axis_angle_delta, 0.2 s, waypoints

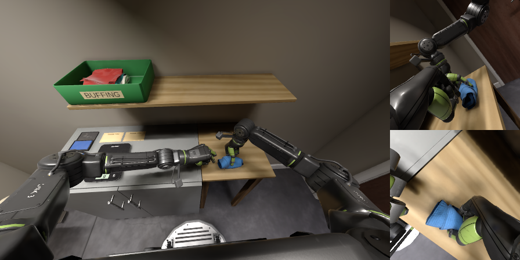R 409 -215 833, -60 -1 -80, 80 8 -60, 5, tips 15 32 124, 16 60 124, 7 45 63, -11 43 56, -22 42 51. L 390 -113 892, 12 -60 -79, -14 78 -61, 0, tips 21 -45 81, 17 -48 124, 6 -43 74, -10 -40 66, -22 -39 60. Base. Camera 102 -7 1441, 66 -5 -75, -8 -100 0

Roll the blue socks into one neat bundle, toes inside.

right position: 0.0 0.0 0.0; rotation: -0.21 -0.86 -0.46 0.1; gripper: 0.0; thumb: 0.1 0.9 -0.3; index: 0.1 -0.9 -0.3; middle: 0.0 0.0 0.0; ring: 0.0 0.0 0.0; little: 0.0 0.0 0.0
left position: 0.1 -0.6 -0.1; thumb: 0.0 0.0 0.0; index: 0.0 0.0 0.1; middle: 0.0 0.0 0.0; ring: 0.0 0.0 0.0; little: 0.0 0.0 0.0
base: 0.0 0.0 0.0
